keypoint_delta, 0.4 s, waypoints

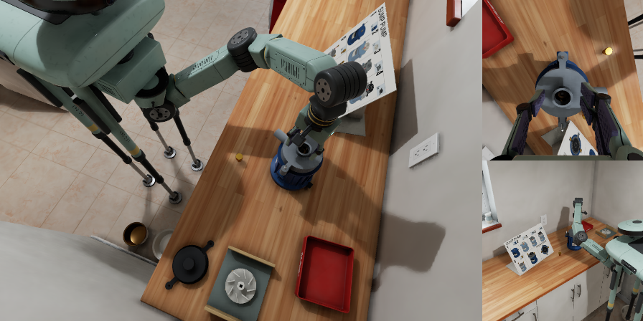R 187 573 301, 0 100 0, -71 0 71, 62. Base. Camera 798, 2 91 41, 100 -2 0

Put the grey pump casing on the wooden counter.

R515500514501500500501500500
